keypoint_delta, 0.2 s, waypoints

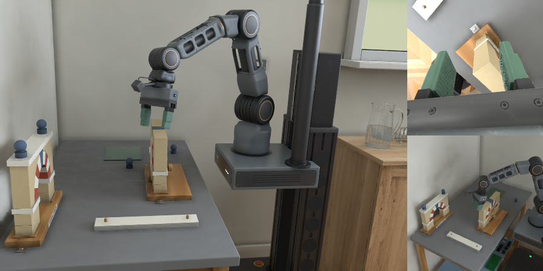R -128 258 1100, -9 97 -23, -93 0 36, 57. Base. Camera 510, 1 25 97, 100 -5 0

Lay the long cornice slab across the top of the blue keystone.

R502527457487504500503504532 B500500500
